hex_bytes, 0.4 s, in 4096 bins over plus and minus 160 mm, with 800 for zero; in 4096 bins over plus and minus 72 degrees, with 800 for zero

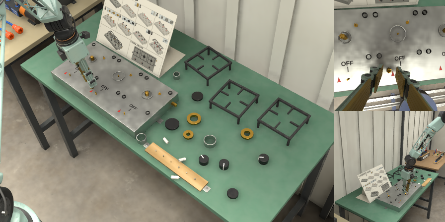R -417 1327 1271, 14 99 2, 57 -7 -82, 39. Camera 1435, -5 78 63, 100 6 0

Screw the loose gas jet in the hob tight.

81180A82286275E7BDC77
